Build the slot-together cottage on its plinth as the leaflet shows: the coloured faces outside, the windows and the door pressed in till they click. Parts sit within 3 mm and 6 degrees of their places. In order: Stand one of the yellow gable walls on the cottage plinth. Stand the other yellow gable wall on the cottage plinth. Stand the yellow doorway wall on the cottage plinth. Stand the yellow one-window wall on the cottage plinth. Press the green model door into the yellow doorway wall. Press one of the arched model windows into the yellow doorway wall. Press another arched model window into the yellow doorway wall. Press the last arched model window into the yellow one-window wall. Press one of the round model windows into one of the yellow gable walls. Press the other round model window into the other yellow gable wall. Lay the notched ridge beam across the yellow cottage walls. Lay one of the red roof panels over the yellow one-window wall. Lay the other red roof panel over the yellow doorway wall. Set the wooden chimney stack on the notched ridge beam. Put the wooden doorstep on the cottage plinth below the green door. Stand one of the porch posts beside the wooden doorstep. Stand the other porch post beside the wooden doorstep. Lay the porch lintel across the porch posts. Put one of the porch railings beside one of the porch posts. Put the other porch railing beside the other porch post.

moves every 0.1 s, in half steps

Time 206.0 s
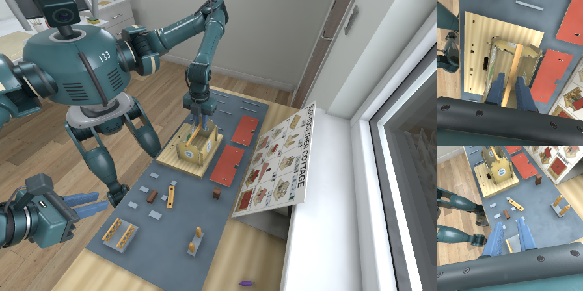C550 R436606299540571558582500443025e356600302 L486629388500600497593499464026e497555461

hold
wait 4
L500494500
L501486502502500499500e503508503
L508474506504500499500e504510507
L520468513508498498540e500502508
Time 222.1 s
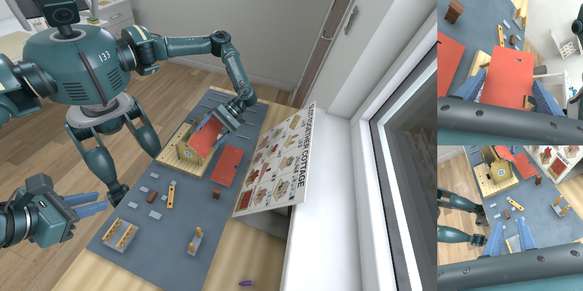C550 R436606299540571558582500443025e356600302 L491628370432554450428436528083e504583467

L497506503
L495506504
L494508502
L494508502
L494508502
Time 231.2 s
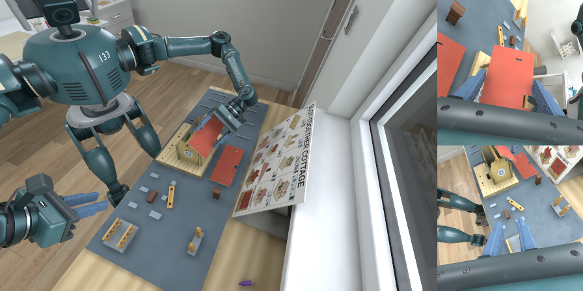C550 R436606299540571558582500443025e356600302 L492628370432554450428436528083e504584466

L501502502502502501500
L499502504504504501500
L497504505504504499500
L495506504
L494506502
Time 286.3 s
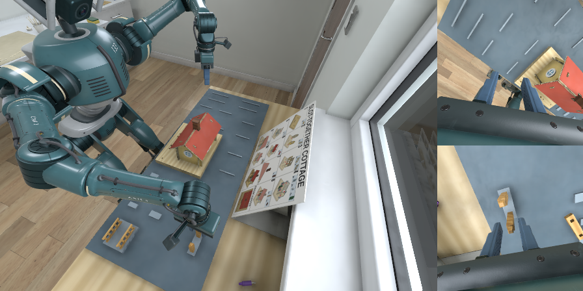C550 R490649295500600499409500540030e417580307 L490610437502600497511497401042e468555510

R500520500
R500510500
hold
R500502500
R500500500500500500470
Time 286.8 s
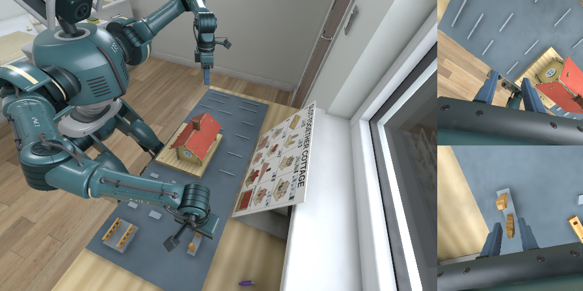C550 R490651295500600499408500540030e417582307 L490610437502600497511497401042e468555510

R500500500
hold
hold
hold
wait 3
R500494500
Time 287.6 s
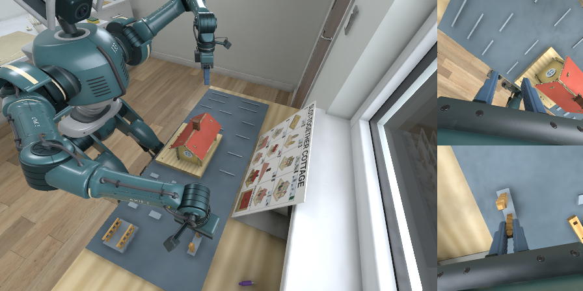C550 R490651295500600499408500540011e417582307 L490610437502600497511497401042e468555510

R500486500e501486502
R499474502500502500500
R496464509500504500500
R493454525500510500500
R487448543500518500500
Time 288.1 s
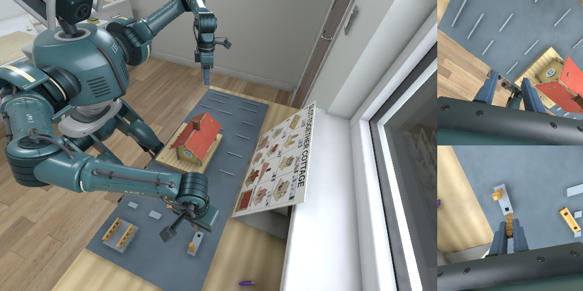C550 R489642298500600499411501545011e415577306 L490610437502600497511497401042e468555510

R481444566500528500500
R476442584502536501500e476450495
R471442596502540501500
R471442602502542501500
R469444603501542502500
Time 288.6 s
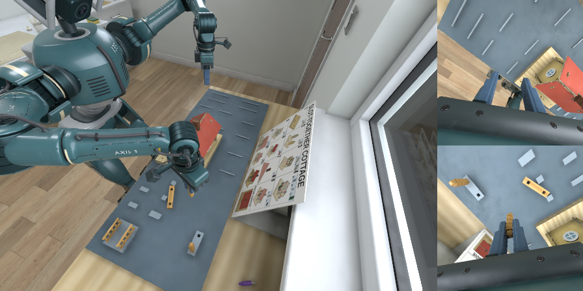C550 R483627321500600499431501572011e410565305 L490610437502600497511497401042e468554510

R469444603501544502500e494454516
R469444603502544501500e498450523
R472444604502544501500
R472448604502544501500
R470456606502544499500
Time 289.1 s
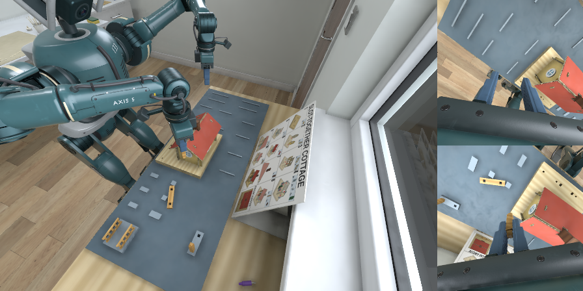C550 R476614346500600500461500592011e409553311 L490610437502600497511497401042e468555510

R468472605500544500500e511458538
R468490607501544502500e517460545
R470514606502544501500e524470547
R472534604502544499500e529480550
R472552600502544499500e534488553
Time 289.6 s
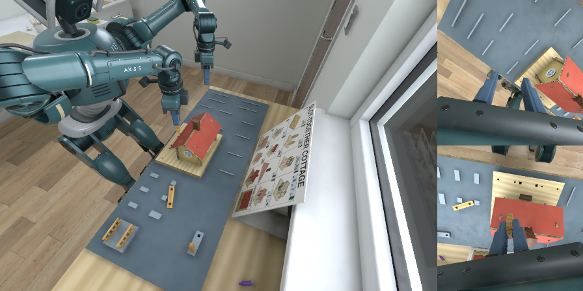C550 R467615376500600499504501600011e414544322 L490610437502600497511497401042e468555510

R473564593502542499500e537494558
R476576584502536499500e542502559
R479582573500532500500e544510558
R484580559501526502500e540516551
R488570545502518499500
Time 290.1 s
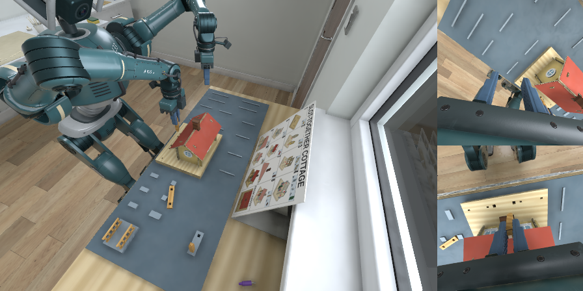C550 R462635395500600499532501595011e425545338 L490610437502600497511497401042e468555510

R493552527502512499500
R494534516502508499500
R498524507
R499518502
R500510500
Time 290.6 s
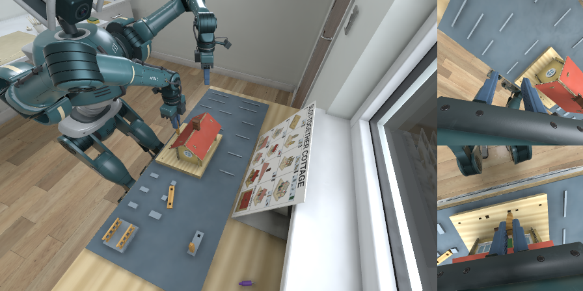C550 R461643398501600500537500593011e429548342 L490610437502600497511497401042e468555510

R500504500
hold
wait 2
R499504498498500501500
R499508498
R498512499
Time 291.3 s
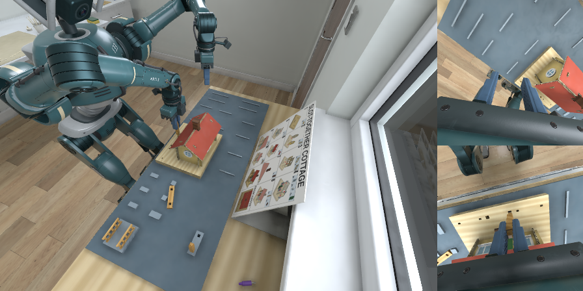C550 R460644398500600499537500593011e430549343 L490610437502600497511497401042e468555510

R498510499
R498508499
R500506500
R500508500
R500508500
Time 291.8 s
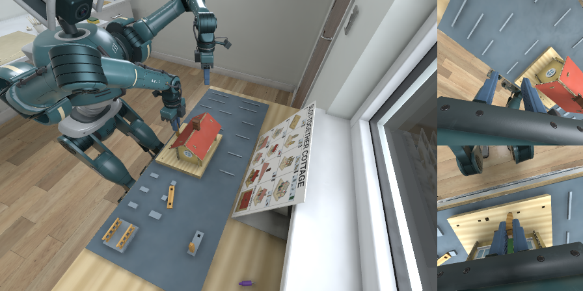C550 R460646398500600499537500593011e431550343 L490610437502600497511497401042e468555510

R500508500
R500510500
R500510500
R500508500
R500506500
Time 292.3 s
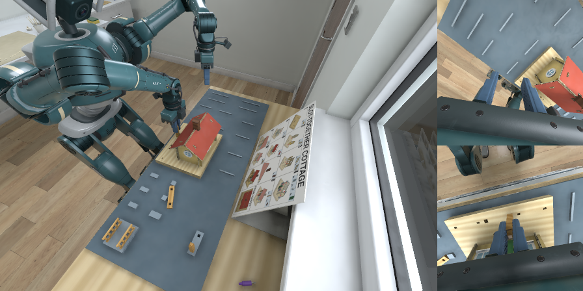C550 R460649398500600499537500593011e431551343 L490610437502600497511497401042e468555510

R500506500
hold
R500506500
hold
hold
R500500500
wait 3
R500500500500500500519
hold
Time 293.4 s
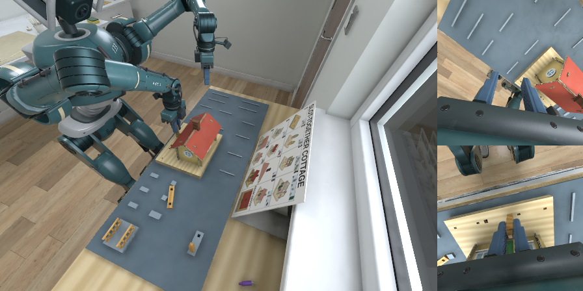C550 R460649398500600499537500593018e431551343 L490610437502600497511497401042e468555510

hold
hold
hold
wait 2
R500494500
R500484500
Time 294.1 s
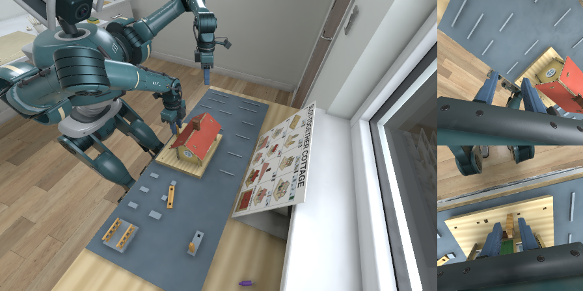C550 R460648398500600499537501593030e431551343 L490610437502600497511497401042e468555510

R499464498
R500448494
R505438480
R509436460e467472464
R516442433
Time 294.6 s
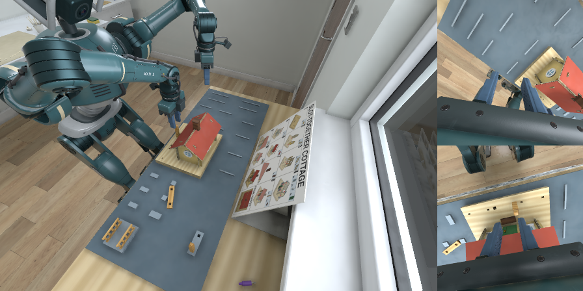C550 R461635394500600499537500593030e425545337 L490610437502600497511497401042e468555510

R521448413
R525456397500498500500
R528460388e452502435
R529468383
R529476383
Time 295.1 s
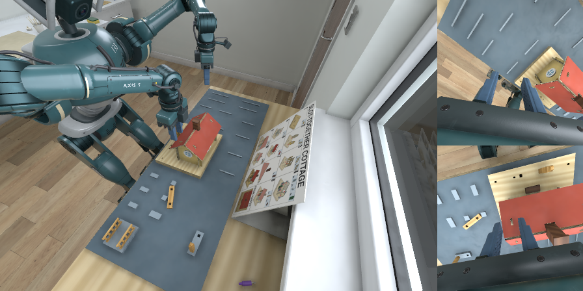C550 R468623364500600500536500593030e413545320 L490610437502600497511497401042e468555510

R528490382
R528504382e471524458
R528516382e480526466
R531522383e485532469
R531528383499498498500e489550463
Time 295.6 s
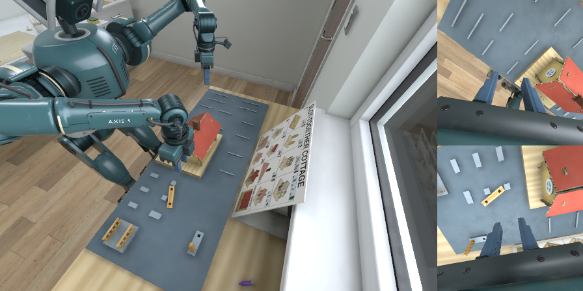C550 R476625333500600500536500593030e407552309 L490610437502600497511497401042e468555510

R528530382e494554466
R528532382e500546477
R528530382e509538489
R529532383e518536497
R529530385
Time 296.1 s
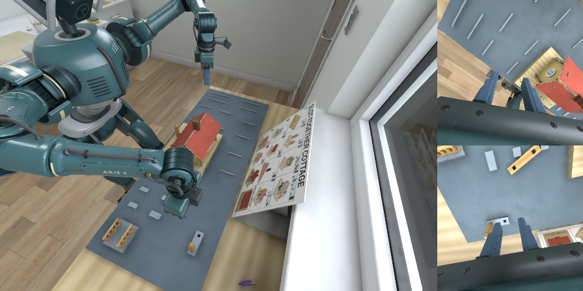C550 R483634302500600500535500594030e408565304 L490610437502600497511497401042e468555510

R527528399
R523522414
R518516439
R512510463
R508504483
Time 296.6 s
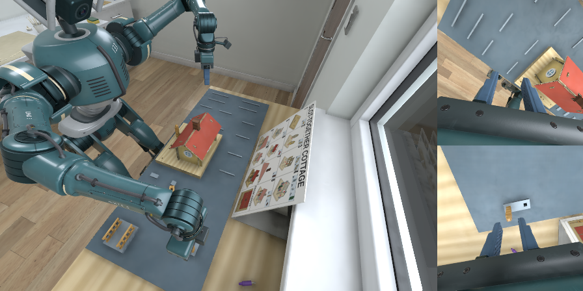C550 R487638284500600500535500594030e415574306 L490610437502600497511497401042e468555510

hold
hold
R501502502
R498512501500504500500
R496526501501508502500
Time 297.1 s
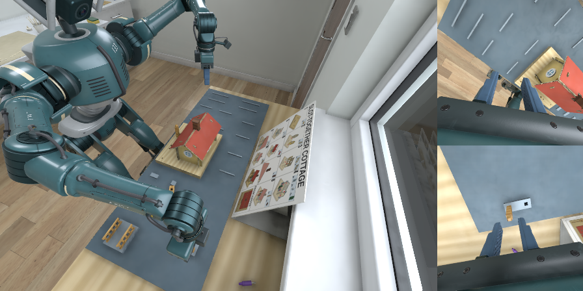C550 R487640284500600500537500593030e415575306 L490610437502600497511497401042e468555510

R494542502501508502500
R497548503499508502500
R496542501
R500532500
R500520500
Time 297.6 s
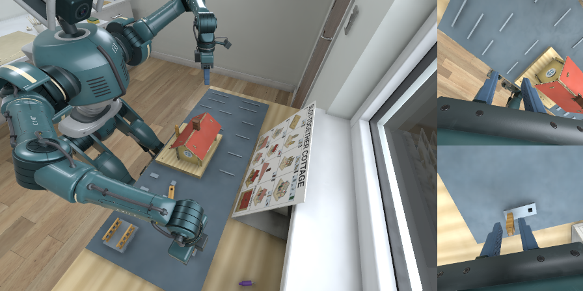C550 R486650284499600499541501591030e416579306 L490610437502600497511497401042e468555510

R500512500
hold
hold
R500500500500500500470
hold
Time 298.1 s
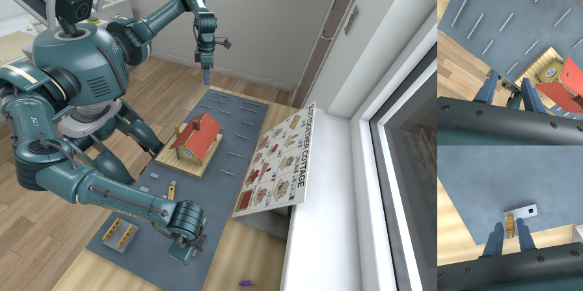C550 R486651284499600499540501591020e416580306 L490610437502600497511497401042e468555510

hold
hold
hold
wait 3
R500492500e501492502
R501484502e501486502
